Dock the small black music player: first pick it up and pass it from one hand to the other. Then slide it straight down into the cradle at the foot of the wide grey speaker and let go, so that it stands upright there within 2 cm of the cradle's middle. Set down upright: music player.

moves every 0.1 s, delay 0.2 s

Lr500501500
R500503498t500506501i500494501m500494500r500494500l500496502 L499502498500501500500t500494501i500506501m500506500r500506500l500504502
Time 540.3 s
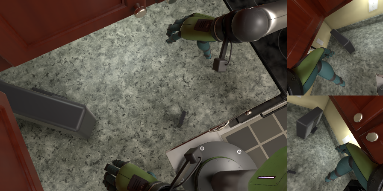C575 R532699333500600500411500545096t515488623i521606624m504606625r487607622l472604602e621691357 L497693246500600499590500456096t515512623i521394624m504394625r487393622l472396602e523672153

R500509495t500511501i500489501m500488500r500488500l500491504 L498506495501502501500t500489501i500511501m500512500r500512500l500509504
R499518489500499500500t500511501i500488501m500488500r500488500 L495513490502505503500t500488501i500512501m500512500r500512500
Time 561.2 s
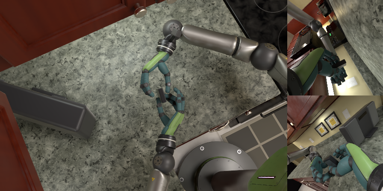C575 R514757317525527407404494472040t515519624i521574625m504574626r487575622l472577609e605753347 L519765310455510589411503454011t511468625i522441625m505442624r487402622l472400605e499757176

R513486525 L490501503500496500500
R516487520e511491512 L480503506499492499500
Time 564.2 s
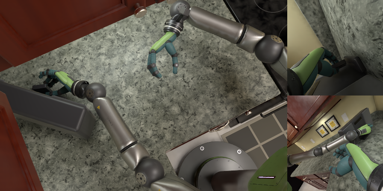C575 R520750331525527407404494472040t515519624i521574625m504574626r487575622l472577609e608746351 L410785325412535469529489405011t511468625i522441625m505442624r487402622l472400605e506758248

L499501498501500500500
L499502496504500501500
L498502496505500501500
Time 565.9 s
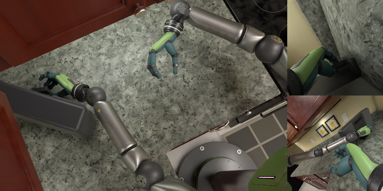C575 R520750331525527407404494472040t515519624i521574625m504574626r487575622l472577609e608746351 L409788324411536471529495405011t510468625i522441625m505441624r487402622l472400605e506760246

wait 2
Lt499503499i500496500m500495499
Lt498509499i499496500m501495499
Lt499509499i499495500
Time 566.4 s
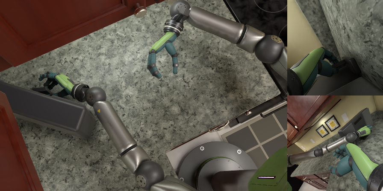C575 R520750331525527407404494472040t515519624i521574625m504574626r487575622l472577609e608746351 L409788324411536471529495405011t510468625i522441625m505441624r487402622l472400605e506760246

Lt499512499i499496500m501495499
Lt500505500i500496500m500494501
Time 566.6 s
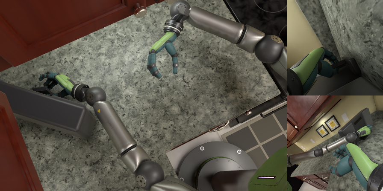C575 R520750331525527407404494472040t515519624i521574625m504574626r487575622l472577609e608746351 L409788324411536471529494405017t510470624i522439625m505438623r487402622l472400605e506760246

Lt500501500i500495500m499492502
Lt500497500i500495500m499491502
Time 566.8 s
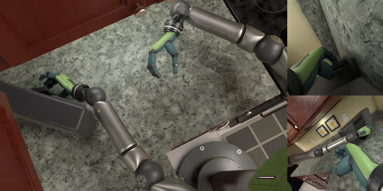C575 R520750331525527407404494472040t515519624i521574625m504574626r487575622l472577609e608746351 L409788324411536471529494405026t509477624i521436625m505436623r487402622l472400605e506760246

Lt500496500i500494500
Li500494500m499496501
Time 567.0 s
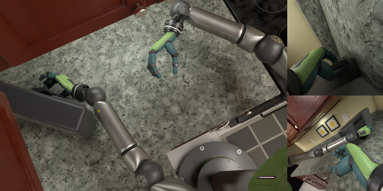C575 R520750331525527407404494472040t515519624i521574625m504574626r487575622l472577609e608746351 L409788324411536471529494405031t509480624i521434625m505433623r487402622l472400605e506760246

Li500495500
hold
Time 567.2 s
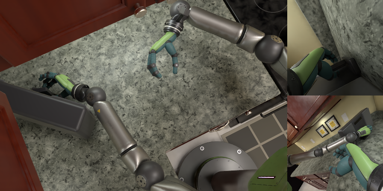C575 R520750331525527407404494472040t515519624i521574625m504574626r487575622l472577609e608746351 L409788324411536471529494405034t509477624i521430625m505426625r487402622l472400605e506760246

hold
L504500500
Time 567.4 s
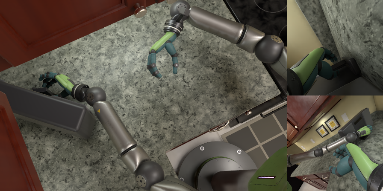C575 R520750331525527407404494472040t515519624i521574625m504574626r487575622l472577609e608746351 L409788324411536471529494405035t509476624i521426625m504425625r487402622l472400605e506760246

L508500499
L513500498
